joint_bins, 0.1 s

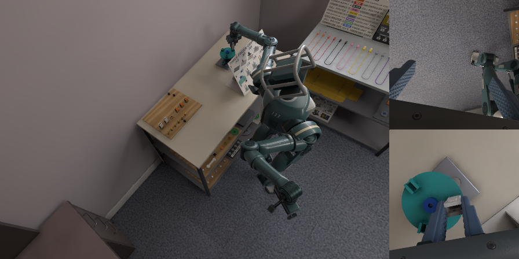R joints 95 132 -91 71 -102 78 29, -19 -801 158, -1 -27 -96, -100 0 1, 22. L joints 104 -7 62 100 69 115 79, 314 475 379, 0 0 -100, 0 -100 0, 110. Torso joints 373. Base. Camera 610 650 1548, -5 -52 -85, -93 34 -15

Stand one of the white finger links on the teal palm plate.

129 128 126 128 128 127 128 27 128 128 128 128 128 128 128 255 128 128 128 128
